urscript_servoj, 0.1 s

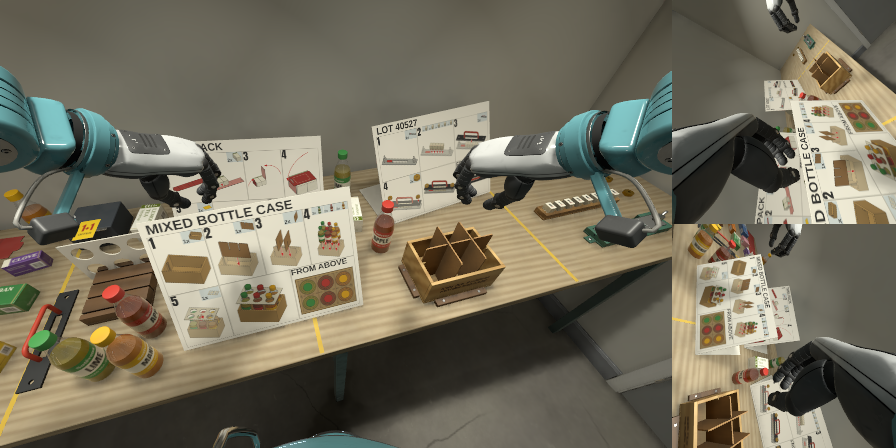R joints 79 68 -61 134 72 -69 9, 418 -217 369, 30 -16 -94, 61 79 6, 14, tips 15 32 125, 24 61 125, 7 61 126. L joints 87 68 -69 134 72 -66 10, 420 212 370, 30 16 -94, -60 80 -6, 14, tips 15 -32 124, 24 -61 125, 7 -61 125. Torso joints 433. Base. Head 0 48. Camera 112 -1 648, 67 0 -74, 0 -100 0
servoj([1.3785, 1.1832, -1.0618, 2.3447, 1.2494, -1.2075, 0.1593]) # right
rq_move(217) # right
set_thumb([0.015, 0.032, 0.125]) # right
set_index([0.024, 0.061, 0.125]) # right
set_middle([0.007, 0.061, 0.126]) # right
servoj([1.5107, 1.1914, -1.2097, 2.3349, 1.2650, -1.1582, 0.1719]) # left
rq_move(218) # left
set_thumb([0.015, -0.032, 0.124]) # left
set_index([0.024, -0.061, 0.125]) # left
set_middle([0.007, -0.061, 0.125]) # left
set_torso([0.433])
set_base([0.000, 0.000, 0.0000])
set_head([-0.0007, 0.8316])

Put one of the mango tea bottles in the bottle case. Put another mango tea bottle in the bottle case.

servoj([1.3794, 1.1805, -1.0624, 2.3446, 1.2481, -1.2101, 0.1610]) # right
servoj([1.5097, 1.1940, -1.2095, 2.3349, 1.2658, -1.1555, 0.1699]) # left
set_thumb([0.015, -0.033, 0.125]) # left
set_index([0.024, -0.061, 0.126]) # left
set_base([-0.019, 0.059, -0.0340])
set_head([-0.0020, 0.8315])
